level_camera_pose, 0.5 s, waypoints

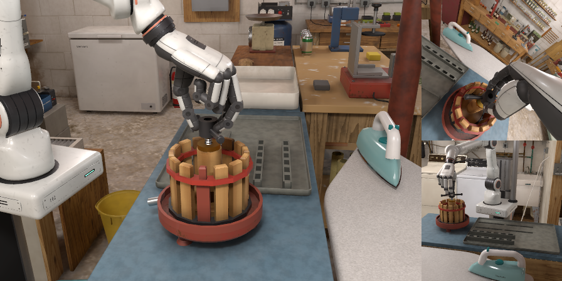R -10 293 816, 2 100 4, 99 -2 -10, 28, tips 20 38 176, 34 90 178, 9 85 178, -14 61 80, -31 59 72. Base. Camera 538, -1 38 93, 100 2 0
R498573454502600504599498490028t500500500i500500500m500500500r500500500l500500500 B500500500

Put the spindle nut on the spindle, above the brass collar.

R497574455504600502583498444013t506524493i498487497m500491497l501500500
